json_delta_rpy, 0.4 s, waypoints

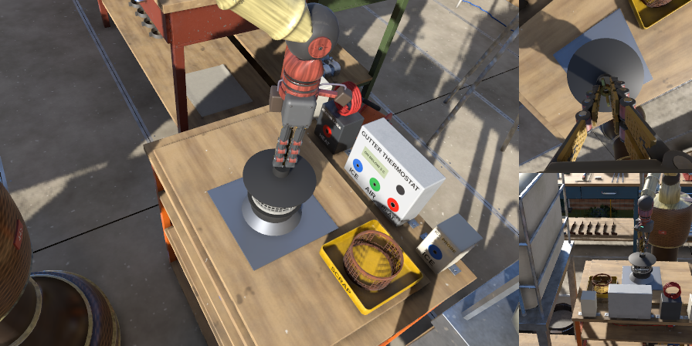R 760 -11 988, 0 -1 -100, -22 -98 1, 15. Camera 527 -495 1580, 22 59 -78, 97 -24 10

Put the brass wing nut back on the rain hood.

{"arm": {"position": {"x": 0.1, "y": 0.8, "z": -8.7}, "grip": 0.00}}
